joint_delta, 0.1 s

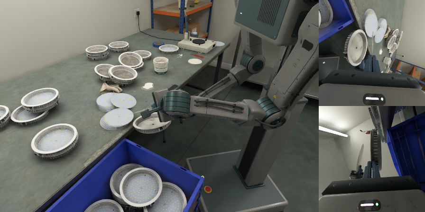R joints -19 -7 77 -44 50 -41, 428 -75 814, 86 48 17, -1 35 -94, 3. L joints 4 -7 105 44 -91 -157, 510 38 948, 20 -77 -60, 16 -58 80, 1. Torso joints 881. Camera 607 657 1412, -15 -79 -59, -98 19 -1

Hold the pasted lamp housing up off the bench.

R527495475466520527497 L499501500503501500499
